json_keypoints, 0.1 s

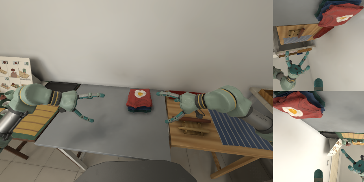R 477 -173 217, 48 57 -66, -60 77 23, 142, tips 0 -81 147, 70 41 147, -70 41 147. L 492 204 217, 32 -74 -60, 83 52 -19, 142, tips 0 81 147, 70 -40 147, -70 -41 147. Base. Camera 109 -2 644, 75 -2 -67, -3 -100 0
{"right": {"points": [419.1, -242.2, 296.5, 524.9, -235.6, 197.9, 428.3, -111.1, 235.7], "thumb": [0.0, -80.9, 146.7], "index": [70.3, 40.9, 146.6], "middle": [-70.2, 40.6, 146.6]}, "left": {"points": [453.9, 292.4, 288.9, 559.5, 245.9, 201.4, 424.2, 162.2, 232.9], "thumb": [0.0, 80.9, 146.7], "index": [70.3, -40.4, 146.6], "middle": [-70.4, -40.5, 146.7]}, "base": [0.0, 0.0, 0.000]}

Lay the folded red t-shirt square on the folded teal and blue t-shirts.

{"right": {"points": [411.7, -243.1, 299.0, 517.5, -236.1, 200.3, 420.5, -111.9, 238.3], "thumb": [0.0, -81.8, 146.8], "index": [70.7, 41.3, 146.8], "middle": [-70.7, 41.0, 146.8]}, "left": {"points": [449.8, 294.5, 291.3, 555.3, 247.8, 203.7, 420.0, 164.3, 235.4], "thumb": [0.0, 81.5, 146.7], "index": [70.8, -40.8, 146.7], "middle": [-70.9, -40.9, 146.9]}, "base": [-0.1, 0.2, 0.000]}
